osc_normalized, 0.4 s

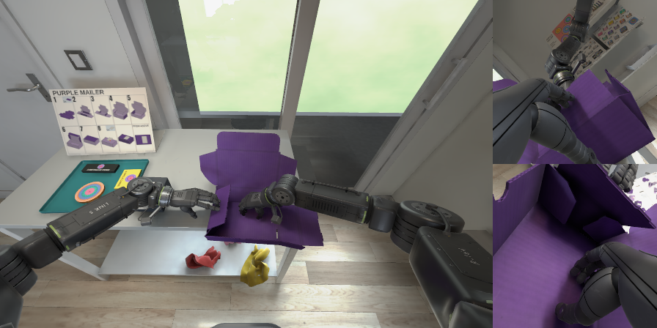R 475 -17 815, 0 0 -100, 32 95 0, 39, tips 13 15 104, 18 67 105, 4 65 105, -10 66 102, -24 68 92. L 447 134 879, -1 -57 -82, 1 82 -57, 81, tips 13 10 103, 18 -90 104, 4 -87 105, -11 -90 102, -23 -88 86. Base. Head 0 45. Camera 132 3 1416, 71 0 -71, 0 -100 0

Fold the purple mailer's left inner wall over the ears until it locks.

[0.000, 0.000, 0.000, 0.000, 0.000, 0.000, -0.13, 0.000, -0.007, -0.002, 0.000, 0.000, 0.000, 0.000, 0.000, 0.000, 0.000, 0.000, 0.000, 0.000, 0.000, 0.000, 0.013, 0.115, -0.063, 0.225, 0.000, -0.010, -1.00, 0.000, 0.000, 0.000, -0.001, 0.027, 0.011, 0.002, -0.007, -0.002, 0.000, 0.000, 0.000, 0.000, 0.000, 0.000, 0.000, 0.000, 0.000, 0.000, 0.000]
